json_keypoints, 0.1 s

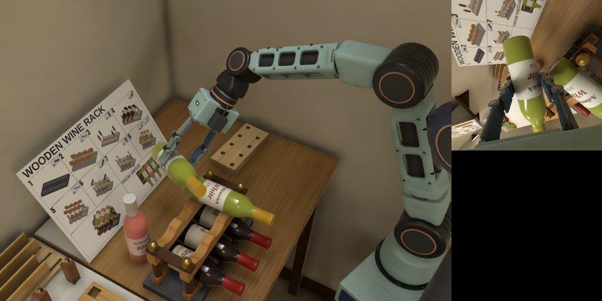R 524 295 252, 13 64 -76, -35 -69 -64, 57. Base. Camera -145 724 1070, 53 -47 -71, -65 -76 0
{"arm": {"points": [507.9, 218.2, 342.9, 537.2, 321.1, 276.3, 510.1, 268.3, 227.3]}, "base": [0.0, 0.0, 0.000]}

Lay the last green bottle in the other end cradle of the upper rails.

{"arm": {"points": [469.2, 248.1, 350.7, 486.8, 344.0, 273.3, 476.1, 291.7, 234.3]}, "base": [-0.1, 0.2, 0.000]}
